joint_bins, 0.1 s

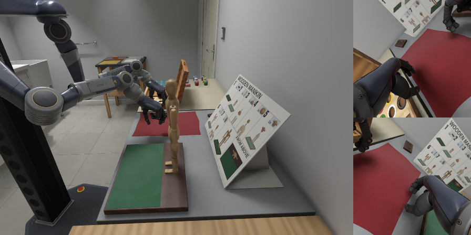R joints -11 52 -68 60 17 -63 54, 533 143 67, 0 0 -100, 95 31 0, 38, tips 15 20 124, 24 74 125, 7 73 125, -10 40 66, -22 39 60. L joints 45 15 -19 92 22 -73 -27, 490 352 66, 0 0 -100, -100 4 0, 38, tips 15 -20 124, 23 -73 125, 6 -73 125, -10 -41 66, -21 -39 60. Torso joints 646. Base. Camera 811 -606 491, -20 87 -46, 98 21 -3

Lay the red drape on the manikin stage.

128 126 128 125 126 132 128 103 128 128 128 128 128 128 128 128 128 128 128 128 128 128 128 128 126 128 125 128 132 127 102 128 128 128 128 128 128 128 128 128 128 128 128 128 128 128 128 128 128 128
